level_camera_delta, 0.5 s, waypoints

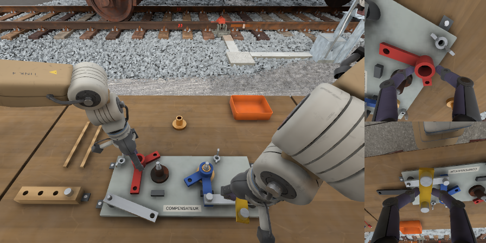R 140 413 158, 4 98 21, -99 0 17, 20, tips 0 -18 145, 0 18 146. L -149 499 320, 13 99 6, -46 0 89, 44, tips 0 30 146, 0 -31 147. Base. Head 0 45. Camera 534, 0 71 71, 100 0 0

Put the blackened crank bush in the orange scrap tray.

R500499499500500500485t500521490i500468484 L548474473508537475515t500508500i500494500 B500500500
